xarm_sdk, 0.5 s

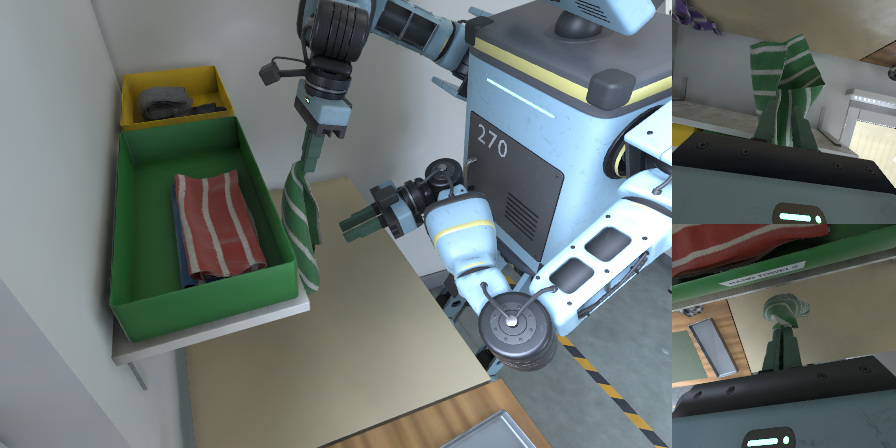R 496 -35 1191, 24 0 -97, 0 -100 0, 2. L 423 -22 1028, 91 -11 -40, 12 99 0, 22. Base. Camera 669 521 1553, -29 -71 -65, -93 36 1
right.set_servo_cartesian([496.4, -34.8, 1190.6, -179.8, -14.1, -0.1])
right.set_gripper_position(18)
left.set_servo_cartesian([422.8, -22.4, 1028.4, -179.8, 66.2, 173.2])
left.set_gripper_position(171)
base.move(0.0, 0.0, 0.0)

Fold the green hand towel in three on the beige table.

right.set_servo_cartesian([496.2, -34.6, 1190.5, -179.8, -14.2, 0.0])
right.set_gripper_position(1)
left.set_servo_cartesian([454.9, -30.8, 1013.2, -179.4, 68.5, 177.0])
base.move(0.0, -0.2, 0.0)
